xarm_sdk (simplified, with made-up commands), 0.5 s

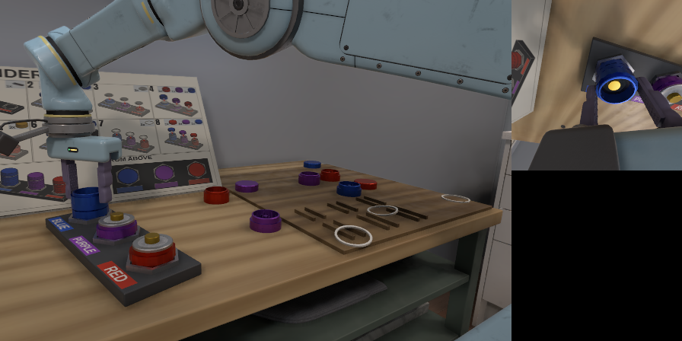R 650 407 56, -1 1 -100, -74 -67 0, 51. Base. Camera 73 430 206, 83 -51 -21, -52 -85 2
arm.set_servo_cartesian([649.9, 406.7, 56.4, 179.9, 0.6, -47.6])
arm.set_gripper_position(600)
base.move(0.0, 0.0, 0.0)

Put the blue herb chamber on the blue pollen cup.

arm.set_servo_cartesian([657.7, 376.9, 52.3, 179.6, 0.1, -110.3])
arm.set_gripper_position(493)
base.move(0.0, -0.1, 0.0)
